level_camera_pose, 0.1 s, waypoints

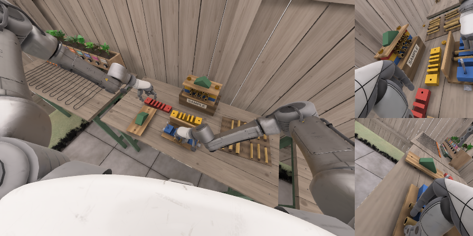R 20 721 305, -5 100 0, -84 -4 54, 9, tips 16 32 134, 17 69 135, 7 47 80, -11 43 71. L -184 566 524, 0 100 0, -95 0 -30, 41, tips 12 -11 134, 16 -91 136, 7 -47 80, -11 -43 71. Base. Camera 770, 0 83 55, 100 0 0
R505680326495600500416496554009t500500500i500500500m500500500r500500500 L454641381500600500405500470041t500500500i500500500m500500500r500500500 B500500500

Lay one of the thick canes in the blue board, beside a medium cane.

R505679326495600500416496554009m500500499 L454641381500600500405500470042
